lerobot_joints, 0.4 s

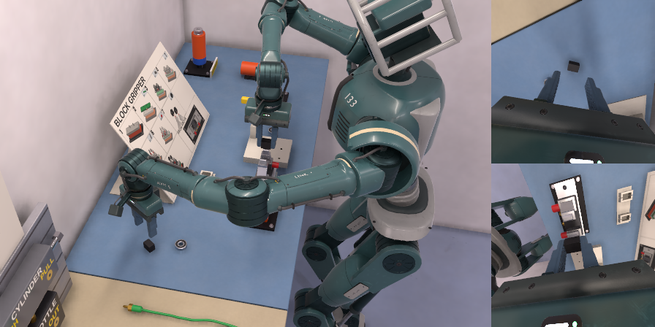R joints 111 6 -92 105 -70 85 9, 317 60 216, 0 0 -100, 100 -1 0, 25. L joints 94 38 -106 64 99 -80 81, 581 299 90, -1 0 -100, 83 -56 -1, 46. Torso joints 409. Base. Camera 174 1174 1161, 13 -73 -67, -98 -19 2
{"right_j1.pos": 110.9, "right_j2.pos": 5.6, "right_j3.pos": -92.0, "right_j4.pos": 104.8, "right_j5.pos": -69.7, "right_j6.pos": 84.8, "right_j7.pos": 8.7, "right_grip.pos": 23, "left_j1.pos": 94.5, "left_j2.pos": 38.2, "left_j3.pos": -105.8, "left_j4.pos": 64.3, "left_j5.pos": 99.0, "left_j6.pos": -80.2, "left_j7.pos": 80.9, "left_grip.pos": 42, "t1.pos": 408.5, "forward.pos": 0.0, "left.pos": 0.0, "turn_left.pos": 0.0}

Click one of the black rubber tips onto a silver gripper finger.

{"right_j1.pos": 109.8, "right_j2.pos": 5.6, "right_j3.pos": -93.2, "right_j4.pos": 105.4, "right_j5.pos": -71.1, "right_j6.pos": 83.7, "right_j7.pos": 8.7, "right_grip.pos": 0, "left_j1.pos": 94.5, "left_j2.pos": 38.2, "left_j3.pos": -105.8, "left_j4.pos": 64.3, "left_j5.pos": 99.0, "left_j6.pos": -80.3, "left_j7.pos": 80.9, "left_grip.pos": 42, "t1.pos": 408.5, "forward.pos": 0.0, "left.pos": 0.0, "turn_left.pos": 0.0}
